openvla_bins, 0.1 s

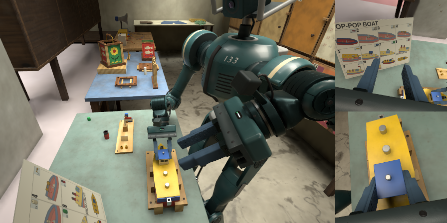R -17 177 727, 7 99 -10, -99 6 -12, 40. L 33 71 326, -84 46 30, 1 -54 84, 40. Base. Camera 1441, 2 -84 -54

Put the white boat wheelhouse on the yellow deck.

128 130 129 128 128 128 71 128 128 128 128 128 128 93 128 128 128
